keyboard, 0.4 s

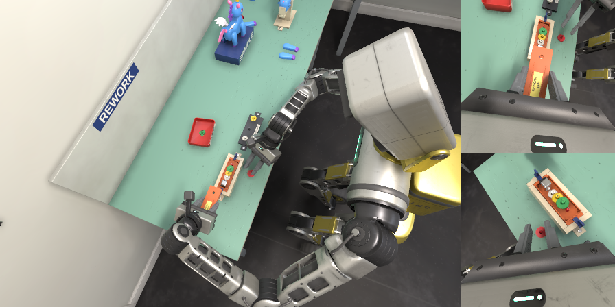R -20 901 319, -48 76 -44, -67 0 74, 26. L -159 835 180, 23 78 58, 93 0 -37, 40. Base. Camera 958, -10 92 39, 99 10 0

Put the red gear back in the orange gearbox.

R> f7 w1 L> x10
